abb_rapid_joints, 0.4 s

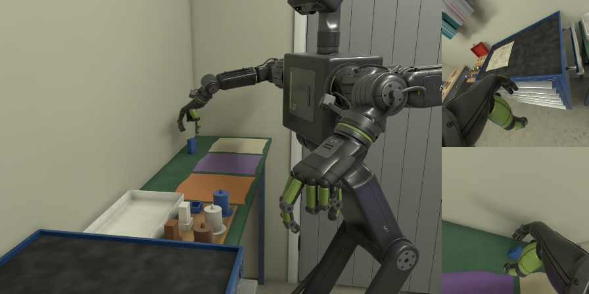R joints 100 109 -108 113 52 -62 61, 327 -586 132, -1 0 -100, 69 -73 -1, 62, tips 15 8 124, 24 85 125, 7 85 125, -10 40 66, -21 39 59. L joints 66 116 -67 116 91 -50 14, 330 528 238, 1 0 -100, -99 -17 -1, 64, tips 15 -7 125, 24 -86 125, 6 -86 125, -10 -40 66, -22 -39 60. Torso joints 479. Base. Camera 620 1065 532, -24 -93 -28, -97 26 -2
T_ROB_R: MoveAbsJ [99.7,109.2,-108.1,112.9,51.8,-62.3,60.9], vmax, fine, tool0;
T_ROB_R: g_MoveTo 61.7;
T_ROB_R: Set_thumb [15.0,8.3,124.4];
T_ROB_R: Set_index [23.7,84.9,125.5];
T_ROB_R: Set_middle [6.7,85.1,125.4];
T_ROB_R: Set_ring [-9.9,39.9,66.1];
T_ROB_R: Set_little [-21.0,39.3,59.1];
T_ROB_L: MoveAbsJ [66.1,116.2,-66.6,115.6,91.4,-50.4,14.2], vmax, fine, tool0;
T_ROB_L: g_MoveTo 64.2;
T_ROB_L: Set_thumb [14.8,-6.8,124.6];
T_ROB_L: Set_index [23.8,-86.1,125.4];
T_ROB_L: Set_middle [6.0,-85.9,125.0];
T_ROB_L: Set_ring [-10.2,-40.0,65.9];
T_ROB_L: Set_little [-21.5,-38.7,59.7];
Set_torso [478.9];
Set_base [0.0,0.0,0.0];

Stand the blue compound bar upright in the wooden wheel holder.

T_ROB_R: MoveAbsJ [100.3,109.9,-112.0,100.5,55.5,-52.8,52.0], vmax, fine, tool0;
T_ROB_R: g_MoveTo 61.8;
T_ROB_R: Set_thumb [15.0,8.4,124.4];
T_ROB_R: Set_index [23.8,85.8,125.5];
T_ROB_R: Set_middle [6.7,85.5,125.5];
T_ROB_R: Set_little [-20.7,39.2,59.1];
T_ROB_L: Set_thumb [14.8,-6.9,124.6];
T_ROB_L: Set_index [23.8,-86.2,125.4];
T_ROB_L: Set_middle [5.9,-86.0,125.0];
T_ROB_L: Set_ring [-10.3,-40.0,65.5];
T_ROB_L: Set_little [-21.2,-38.8,59.7];
Set_base [-0.1,-0.1,0.0];
